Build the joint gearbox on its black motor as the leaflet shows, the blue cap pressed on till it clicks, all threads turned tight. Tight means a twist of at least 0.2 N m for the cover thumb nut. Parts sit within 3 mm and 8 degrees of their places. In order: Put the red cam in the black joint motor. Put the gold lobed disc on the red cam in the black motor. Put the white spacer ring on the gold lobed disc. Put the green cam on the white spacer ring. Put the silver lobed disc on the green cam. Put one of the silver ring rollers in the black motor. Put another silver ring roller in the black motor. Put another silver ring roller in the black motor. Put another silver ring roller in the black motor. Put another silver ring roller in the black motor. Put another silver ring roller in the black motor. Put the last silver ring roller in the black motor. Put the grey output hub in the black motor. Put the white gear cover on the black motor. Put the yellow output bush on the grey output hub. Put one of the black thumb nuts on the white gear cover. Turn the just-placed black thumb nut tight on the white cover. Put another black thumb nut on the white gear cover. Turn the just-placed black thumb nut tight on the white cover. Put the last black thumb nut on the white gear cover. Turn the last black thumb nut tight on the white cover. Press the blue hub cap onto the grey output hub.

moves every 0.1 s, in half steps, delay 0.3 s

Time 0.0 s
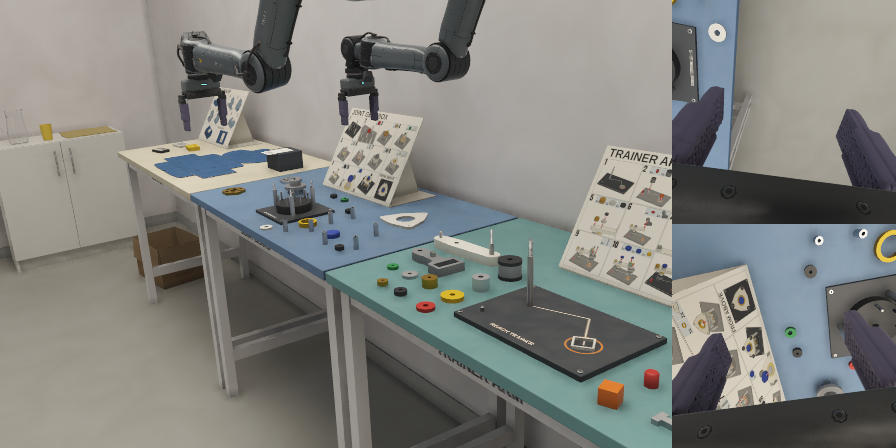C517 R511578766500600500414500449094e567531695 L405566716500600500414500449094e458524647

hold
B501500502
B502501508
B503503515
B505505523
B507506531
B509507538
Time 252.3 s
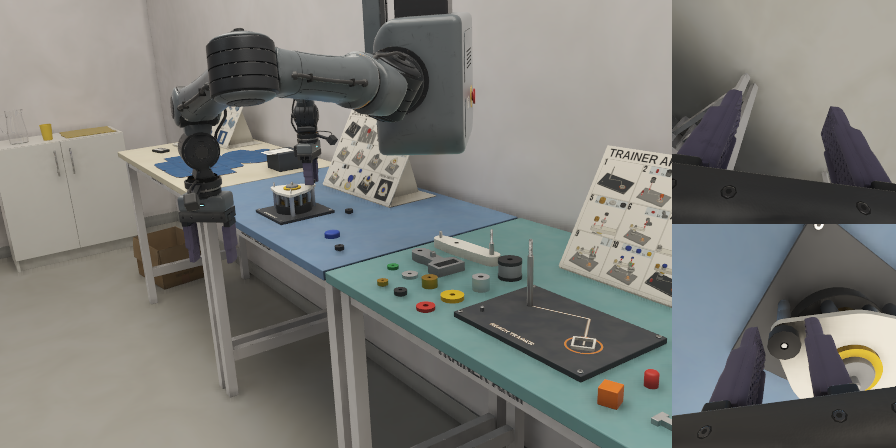C517 R470626784500600500482499402035e537535768 L433607562500600500403500525067e466514501

R500500500502384499500
R500498500501384502500
R500500500500384500500
R503500501500386500500e497490499 Le501500502
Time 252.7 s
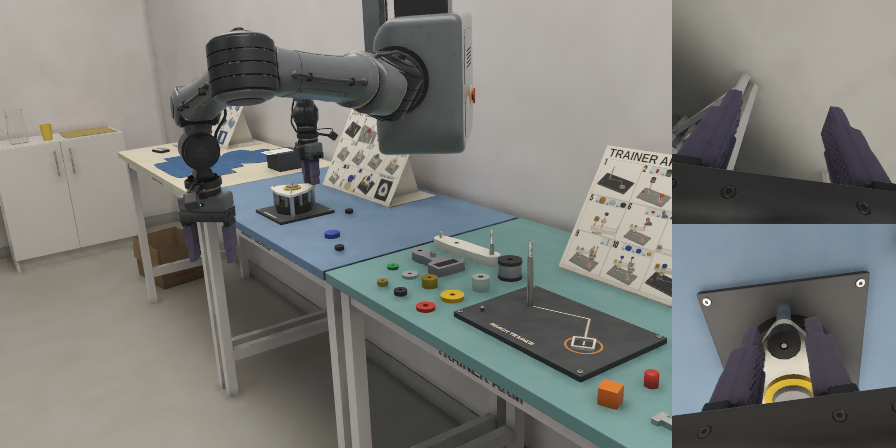C517 R470626784500600499565499424035e536533768 L433607562500600500403500525067e466514501

R500500500500386500500
R500500500500384500500
R500500500500384500500
R500500500500384500500
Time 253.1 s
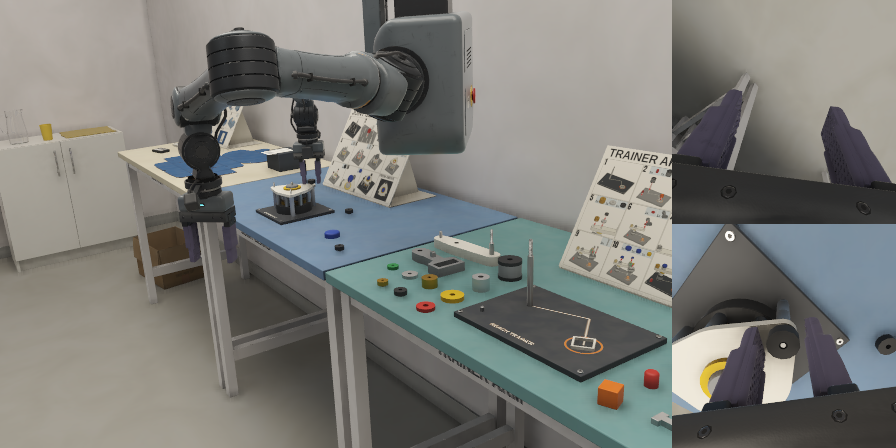C517 R470626784500600500600500492035e536532768 L433607562500600500403500524067e467514501

R500500500500386500500e498486501
R500500500500386500500
R498500501500384500500
R500500500500384500500
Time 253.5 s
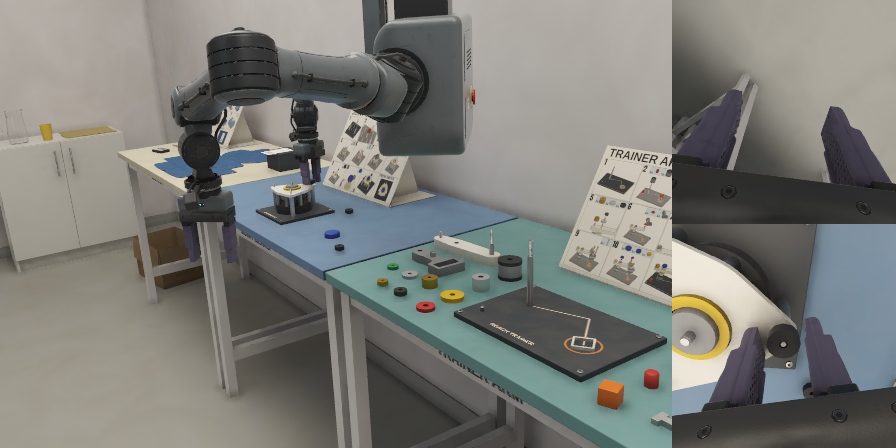C517 R470626784500600500561500580035e536531768 L433607562500600500403500525067e467514501

R500500500500386500500
R500500500500384500500
R500500500500392500465e500488500
R500500500500434500500
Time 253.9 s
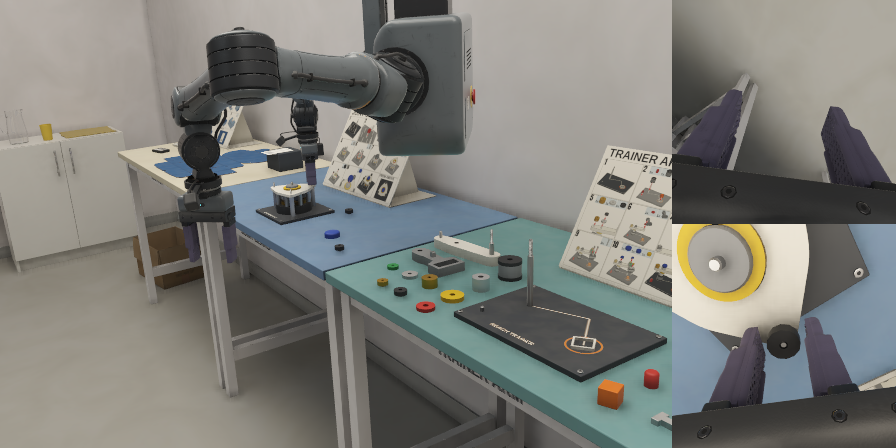C517 R470626784500600500477500597035e535529768 L433607562500600500403500525067e467514502

hold
hold
R500500500500500500500
hold
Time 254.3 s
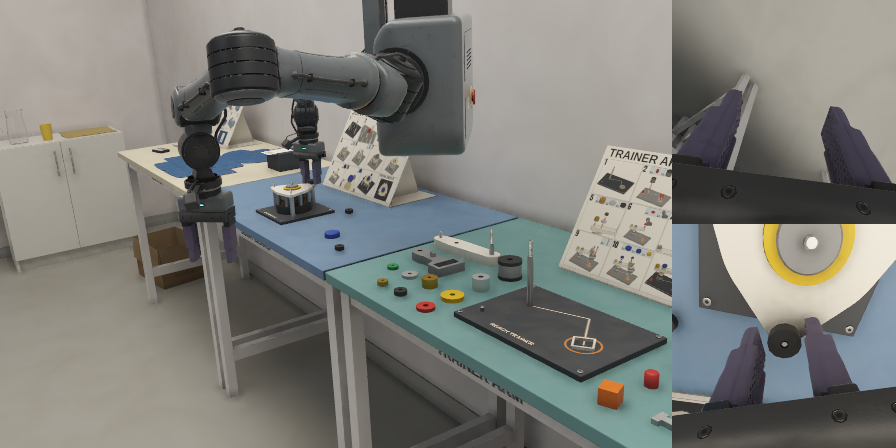C517 R470626784500600501420499559035e535527768 L433607562500600500403500525067e467514501

R500500500499508498500
R500500500500550500500
R500500500500594500500
R500500500500612500500
